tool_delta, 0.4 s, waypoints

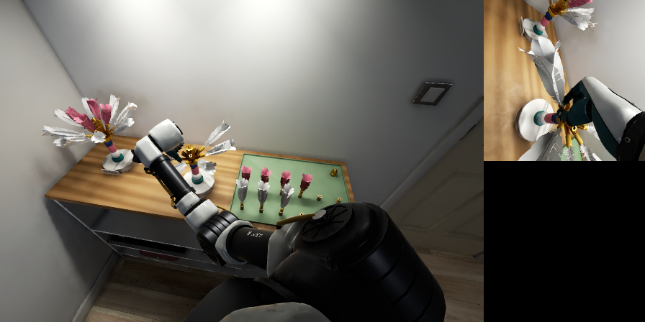R -243 545 541, 19 97 14, -60 0 80, 0, tips 15 35 124, 16 56 125, 6 45 63, -10 43 56, -22 42 51. Base. Head -46 46. Camera 1552, 0 72 69, 100 0 0

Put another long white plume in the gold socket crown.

R496500505t502511497i502488495m500500500r500499500l500500500 B500500500
